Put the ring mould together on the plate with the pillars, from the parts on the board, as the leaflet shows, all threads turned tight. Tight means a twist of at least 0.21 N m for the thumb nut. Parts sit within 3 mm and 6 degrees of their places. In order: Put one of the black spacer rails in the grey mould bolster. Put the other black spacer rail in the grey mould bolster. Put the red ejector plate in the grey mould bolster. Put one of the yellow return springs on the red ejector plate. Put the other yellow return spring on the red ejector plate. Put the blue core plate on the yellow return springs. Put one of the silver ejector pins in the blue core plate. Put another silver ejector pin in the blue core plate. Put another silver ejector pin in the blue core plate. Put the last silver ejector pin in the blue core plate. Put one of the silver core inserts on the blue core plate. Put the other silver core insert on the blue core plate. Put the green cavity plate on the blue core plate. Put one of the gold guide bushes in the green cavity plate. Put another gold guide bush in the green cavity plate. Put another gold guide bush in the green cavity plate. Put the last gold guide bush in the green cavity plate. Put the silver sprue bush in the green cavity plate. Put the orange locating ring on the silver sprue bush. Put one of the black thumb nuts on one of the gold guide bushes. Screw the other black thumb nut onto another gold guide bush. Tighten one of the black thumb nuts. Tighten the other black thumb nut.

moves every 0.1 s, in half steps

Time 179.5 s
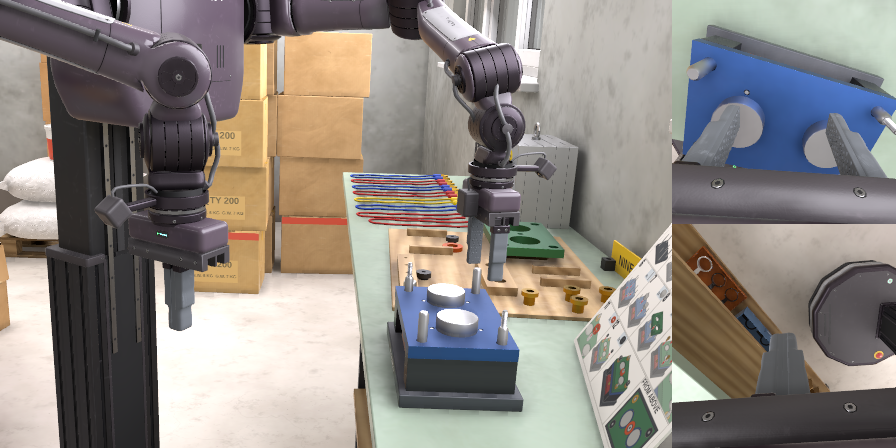C514 R460582445500600500414500552000e394485426 L561582507501600500519500402073e535485572

B499506503
B498517507
B497529512
L504498513499500501500 B495540517
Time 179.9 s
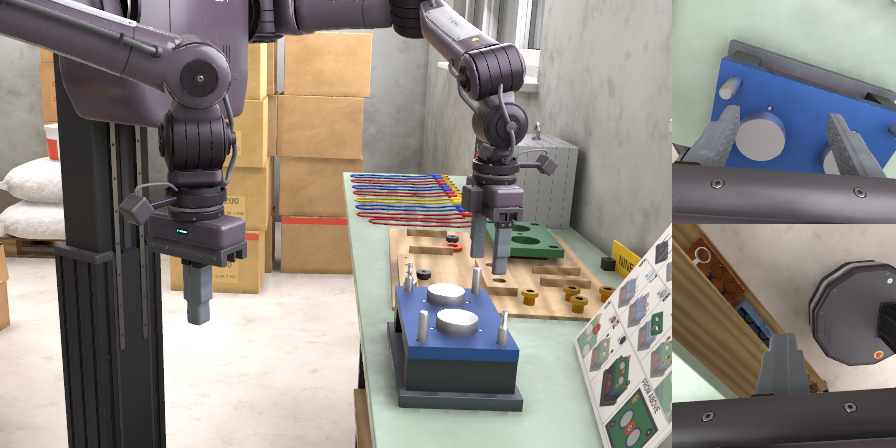C514 R464582451501600501413500550000e399485432 L564582515501600501521500402073e538485581

B493549521
B492556523
B492561525
B491563526
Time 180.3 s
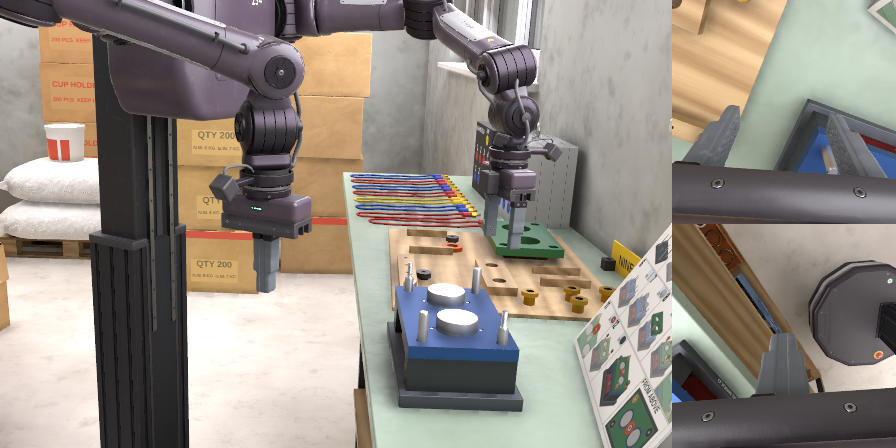C514 R484582482500600500410500543000e417485453 L578582553500600500529500404073e545485611

B491562527
B491560526
B492556524
B493549521
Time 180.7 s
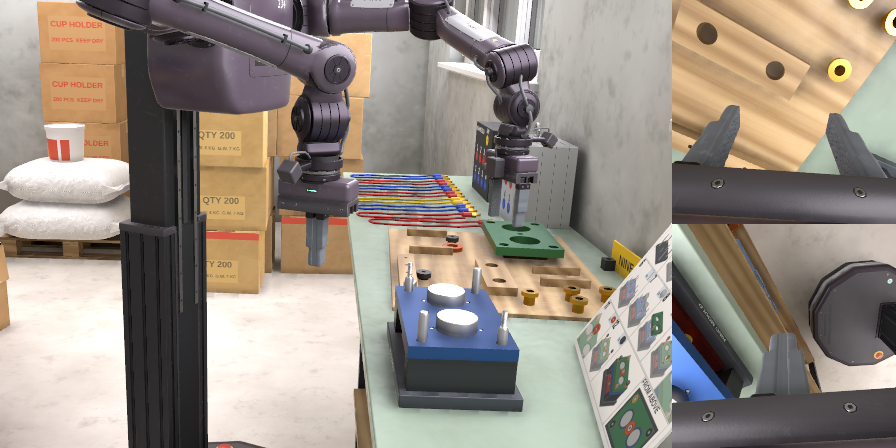C514 R499582511500600500407500536000e435485478 L588582590500600500536500407073e551485645

B495540517
B496530513
B498519508
B499508503
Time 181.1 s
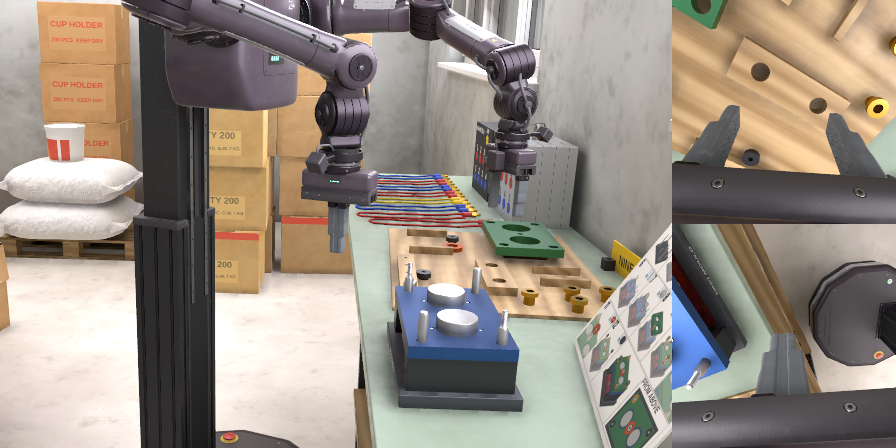C514 R506582525500600500405500533000e444485492 L591582606500600500539500408073e553485664

hold
hold
hold
hold
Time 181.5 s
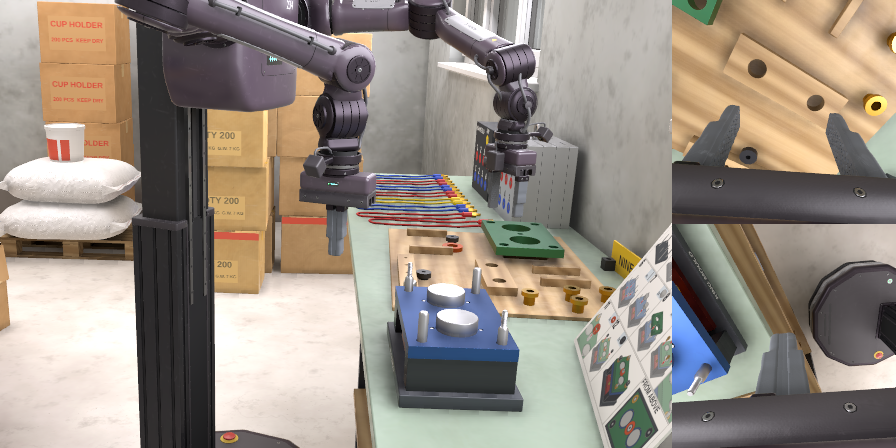C514 R505582523500600500406500533000e444485492 L591582605500600500539500408073e553485664

hold
hold
hold
hold
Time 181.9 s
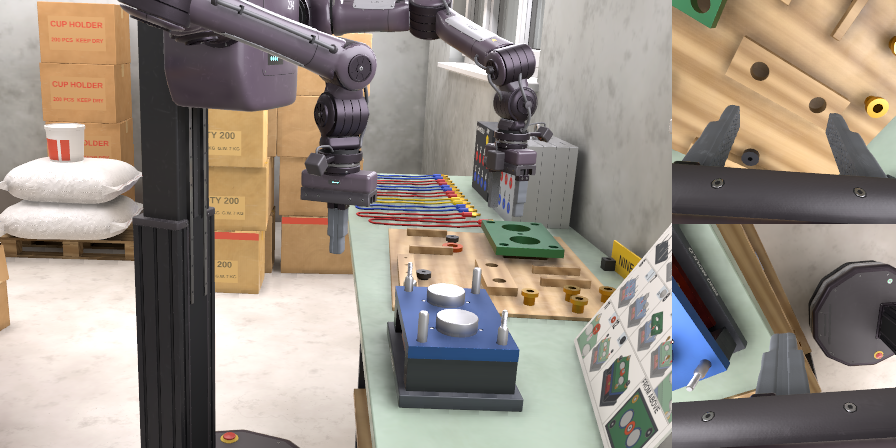C514 R505582524500600500405500533000e445485492 L591582606500600500539500408073e553485664

L512510534500508500490
L528524572500516500500
L539536600500522500500
L545540614500524500500
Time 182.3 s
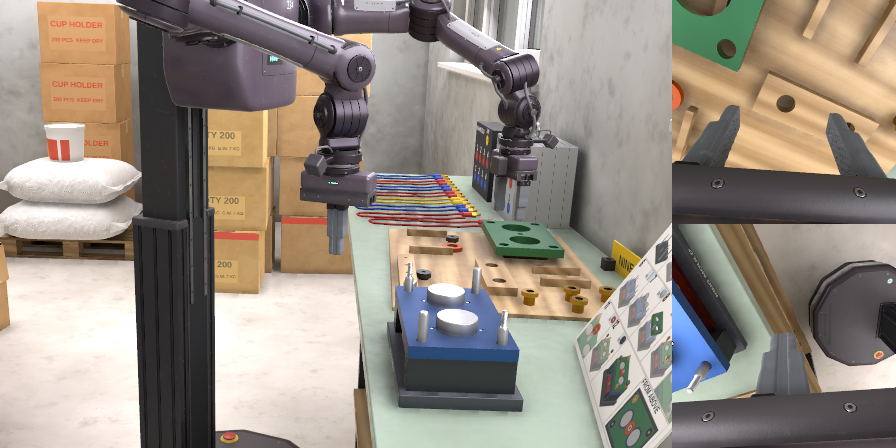C514 R505582524500600500406500533000e445485492 L597587618500600500529500404073e553486671

L549540618499526499500
L548540614499526499500
L545540611500526500500
L542536606500526500500e497536520
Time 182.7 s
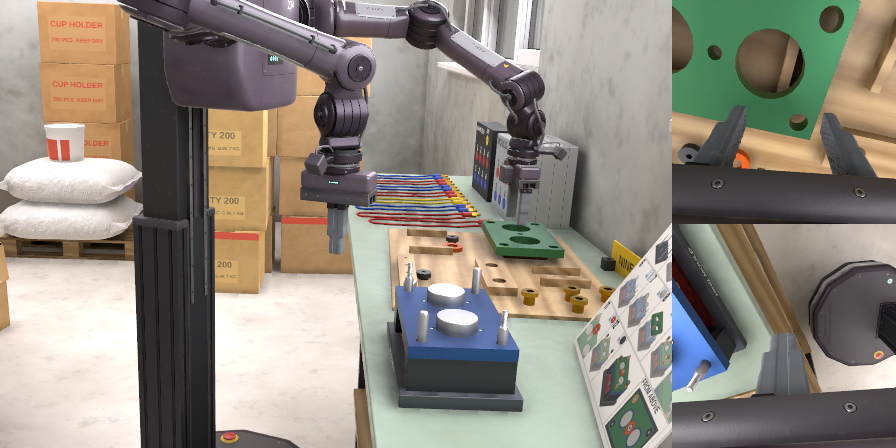C514 R505582524500600500405500533000e444485492 L609597646500600500507500400063e553490681

R499498501 L538532593501522499500e499540510
L530526577501516499500e497534500
L520516554500512500500e497526492
L512510534500508500500e500524489
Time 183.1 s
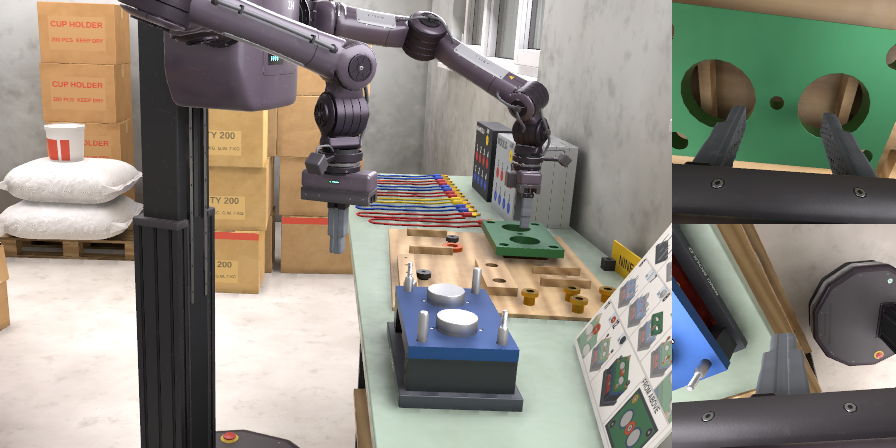C514 R506582525500600500406500533000e445485492 L615603661500600500496500400063e552497684

L504504516e500518489
L499500504e500510489
hold
hold
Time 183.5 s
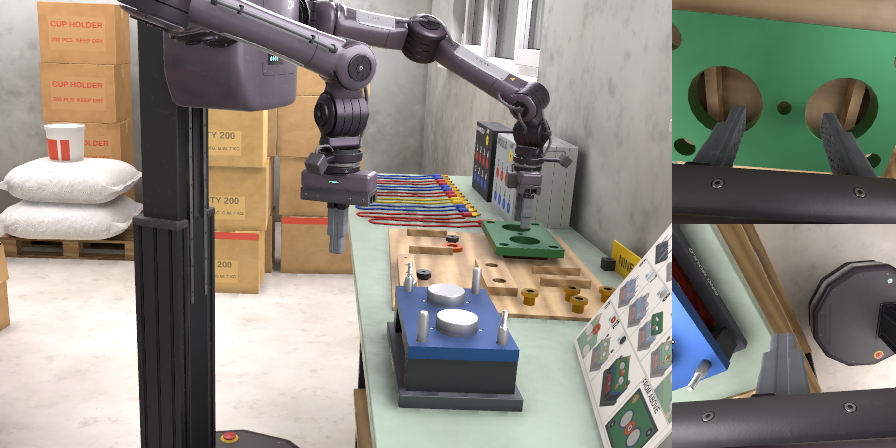C514 R506582524500600500406500533000e445485492 L616603662500600500495500400063e552498683

hold
hold
hold
L494498500
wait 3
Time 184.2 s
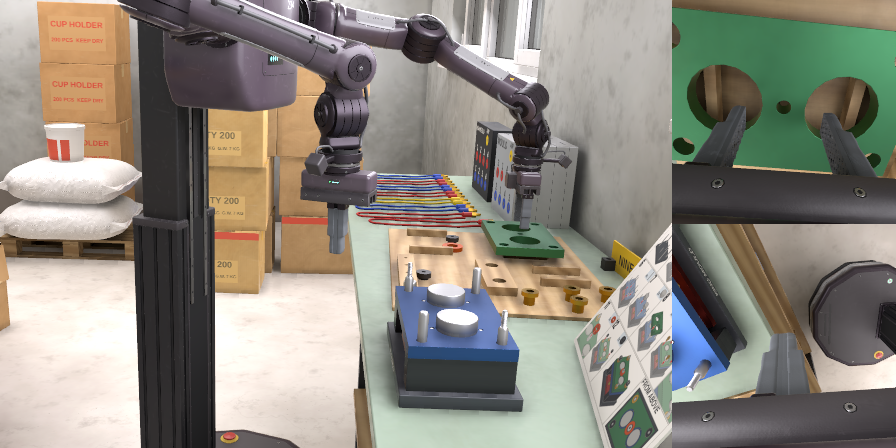C514 R505582524500600500405500533000e445485492 L616603662500600500495500400063e552498684

L499516501
L499534501500502500500
L497534500
L499522501
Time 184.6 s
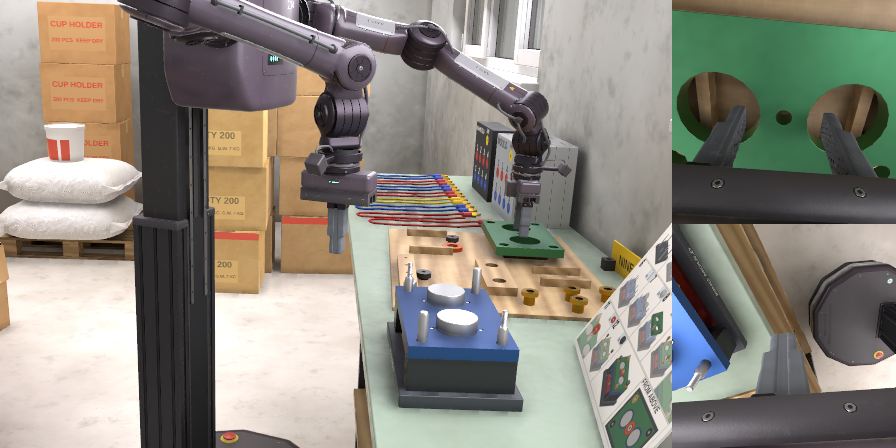C514 R506582524500600500406500533000e445485492 L616609662499600500494500400063e552502680

L497510503
hold
hold
L496496501499500499468
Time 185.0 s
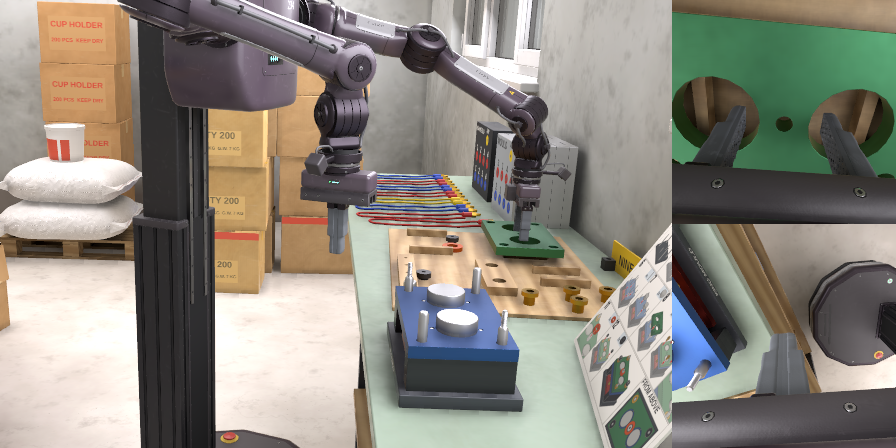C514 R505582524500600500405500533000e445485492 L616610662500600500494500400063e552504679

hold
hold
L496498501
hold
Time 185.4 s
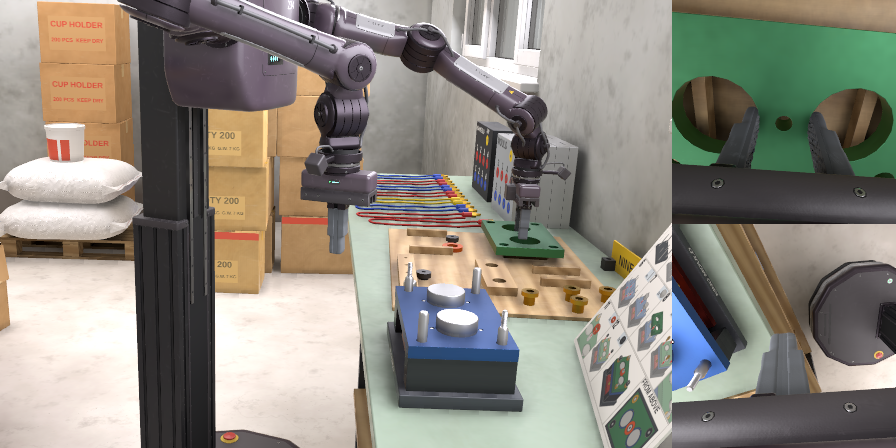C514 R506582524500600500406500533000e445485492 L616610662500600500494500400040e552503680

hold
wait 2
L496468501
L494436500500498500500
L491408492500494497500
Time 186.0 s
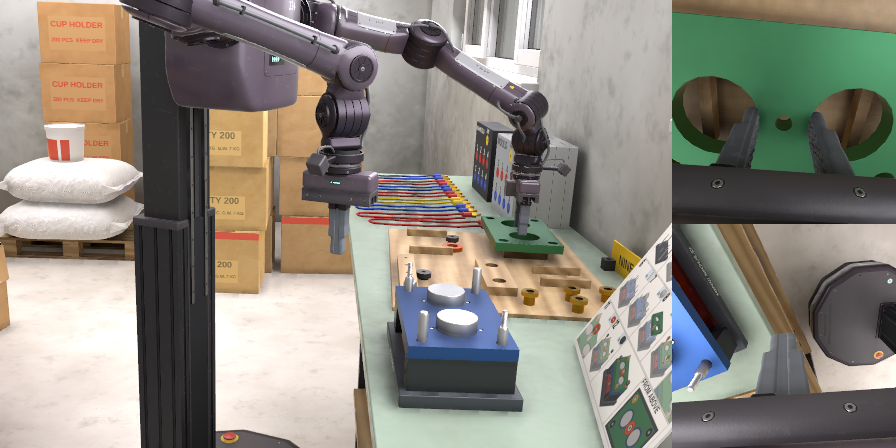C514 R506582524500600500405500533000e444485492 L616608662499600500494500400040e552499684

L476394479499492499500
L457402466500486500500
L446418455500480500500
L437436447499476501500
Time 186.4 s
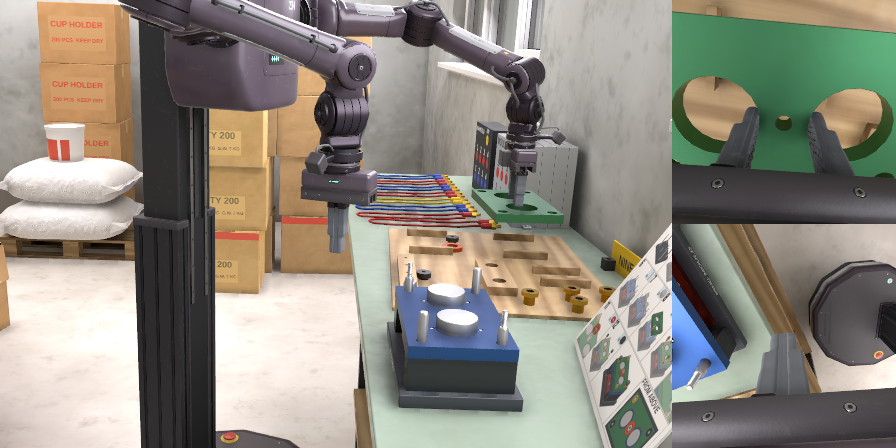C514 R505582525500600500406500533000e444485492 L608588656500600501505501400040e551488694

L439444445497476500500
L443452452499480499500
L452460461500484500500
L464470471499488501500e503488489
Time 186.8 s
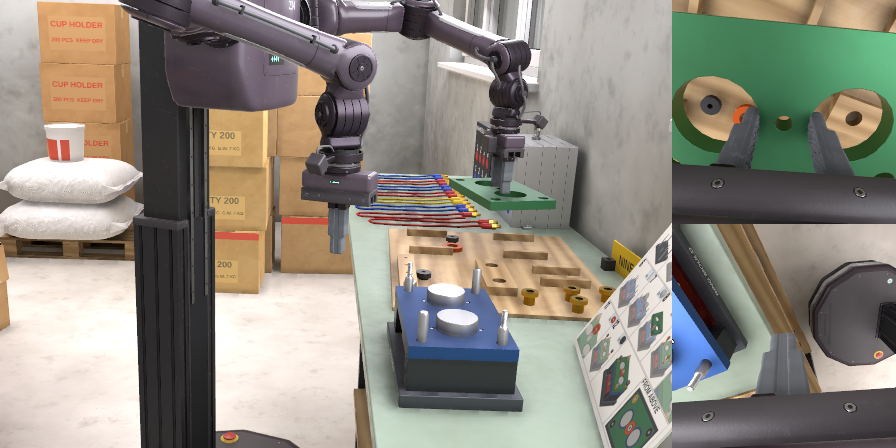C514 R506582524500600500405500533000e444485492 L596579646500600500522500402040e549485698

L474478480499492501500e503486489
L486484492500496500500e503490489
L493486496e503496491
Le503498491
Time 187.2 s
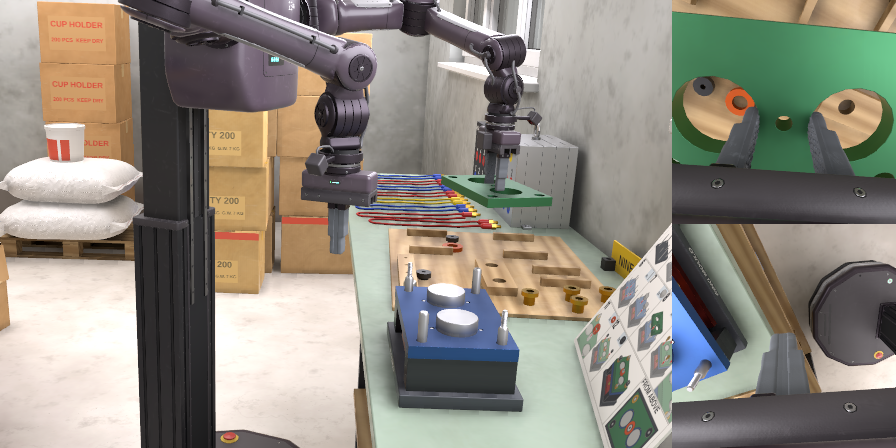C514 R506582524500600500405500533000e444485492 L593578643500600500526501403040e549484697

L497490500499500499500
hold
hold
hold
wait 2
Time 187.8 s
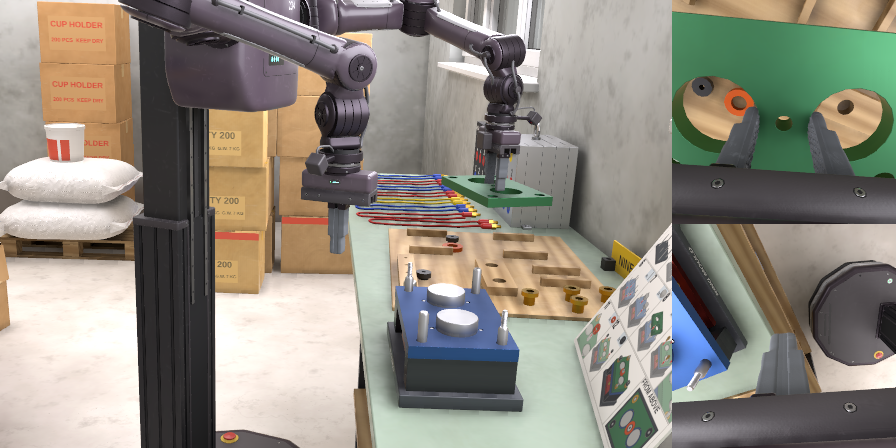C514 R506582524500600500405500533000e444485492 L593578643500600500526500403040e549484698

L496488499
hold
hold
hold
B501498496
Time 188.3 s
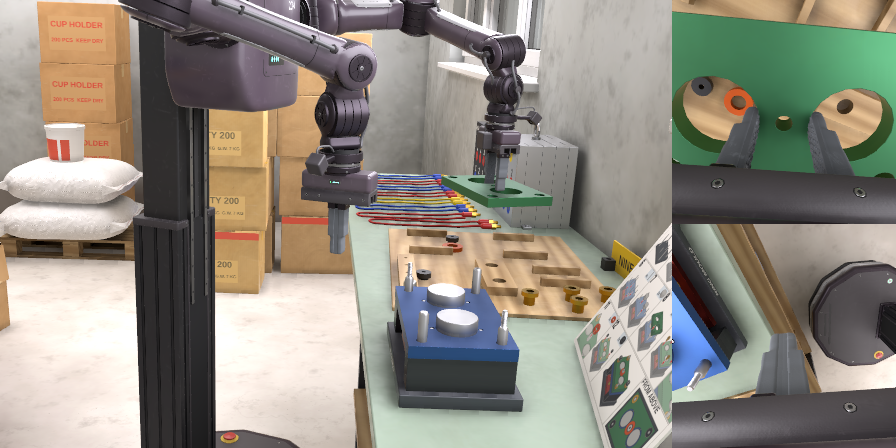C514 R506582524500600500405500533000e444485492 L593578643500600500526500403040e549484698

B505491483
B510481465
B514473449
B516468440
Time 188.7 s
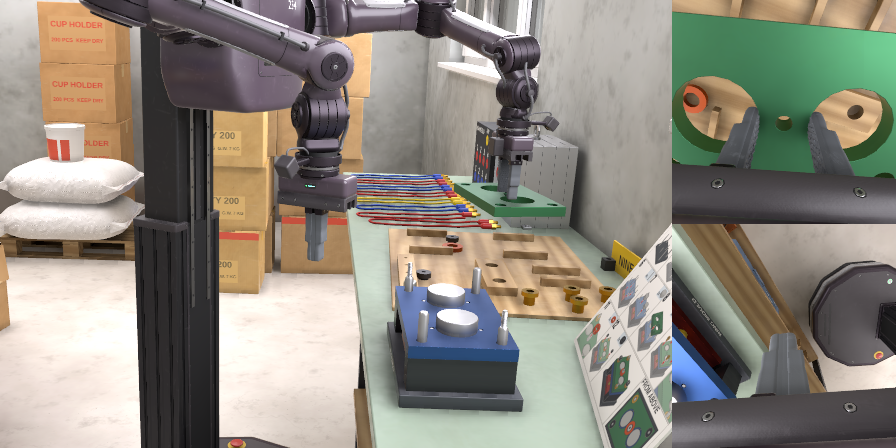C514 R497581513500600499409500541000e433485484 L596578622500600499517500401040e556484679

B516467437
L494488500 B515469442
B512475453
B508484468
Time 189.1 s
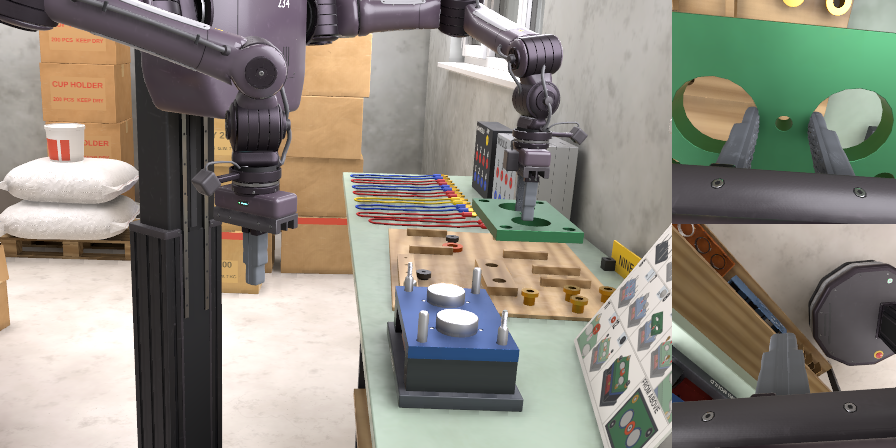C514 R475582486501600501418500558000e409485473 L592577574500600500498500400040e565484644

B503493485
B504496490
B509492478
B516484459
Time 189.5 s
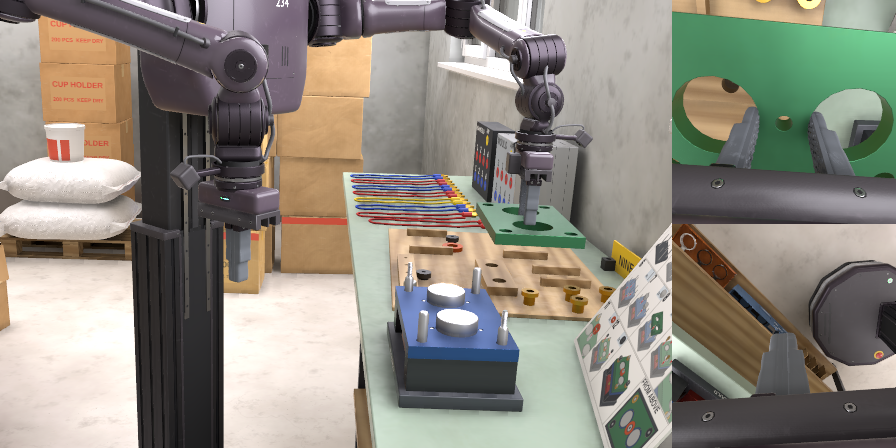C514 R470581484500600499422501562000e403485471 L592578566500600499492499400040e567484633

B522477445
B525473438
B525473437
B522477444
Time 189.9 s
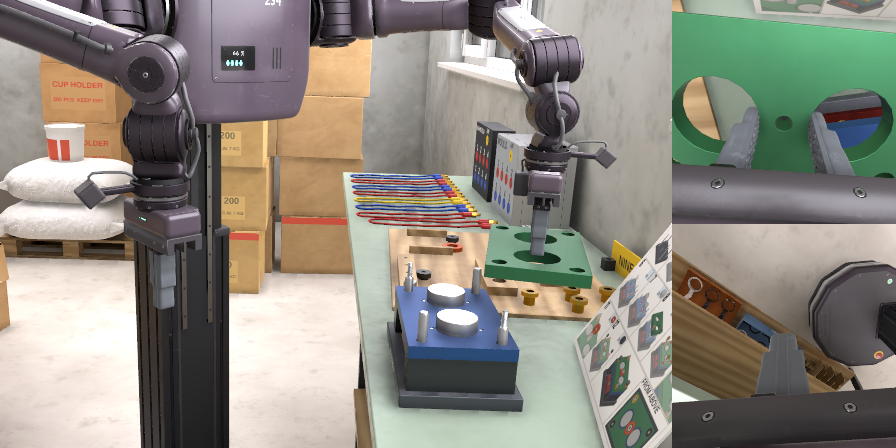C514 R448583461500600501435500576000e381486466 L583578519500600501473501404040e572484595

B517482456
B510489472
hold
hold
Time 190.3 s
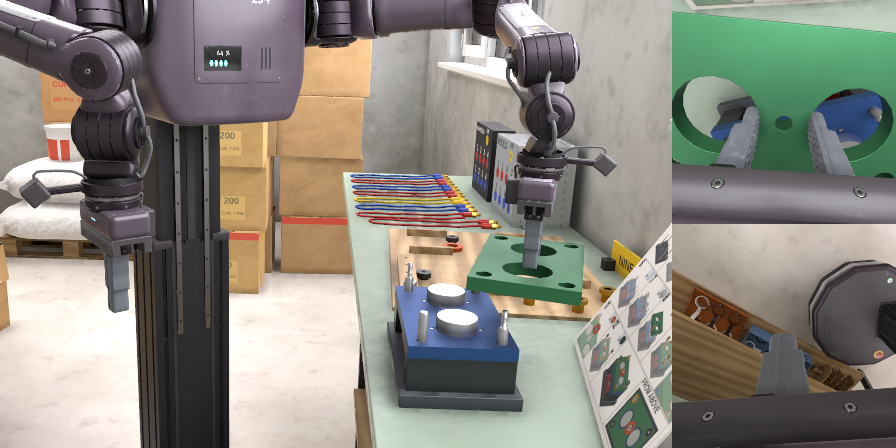C514 R439582458501600500440500580000e370485465 L578577506500600500467500406040e572484577

hold
hold
hold
hold
